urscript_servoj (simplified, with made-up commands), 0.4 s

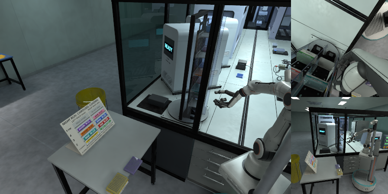R joints 32 -11 128 -114 -61 -69, 574 -97 350, 88 44 -17, -17 -3 -98, 49, tips 21 31 177, 33 102 178, 9 102 178, -14 57 94, -30 55 85. Torso joints 581. Base. Camera -278 898 1094, 78 -34 -53, -40 -92 -1
servoj([0.5578, -0.1976, 2.2255, -1.9828, -1.0564, -1.2015])
rq_move(163)
set_thumb([0.021, 0.031, 0.177])
set_index([0.033, 0.102, 0.178])
set_middle([0.009, 0.102, 0.178])
set_ring([-0.014, 0.057, 0.094])
set_little([-0.030, 0.055, 0.085])
set_torso([0.581])
set_base([0.000, 0.000, 0.0000])

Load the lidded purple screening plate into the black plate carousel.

servoj([0.3974, -0.3606, 2.3798, -2.1180, -1.0823, -0.9880])
set_thumb([0.021, 0.032, 0.177])
set_index([0.033, 0.101, 0.178])
set_little([-0.031, 0.056, 0.084])
set_base([0.000, 0.000, -0.0005])
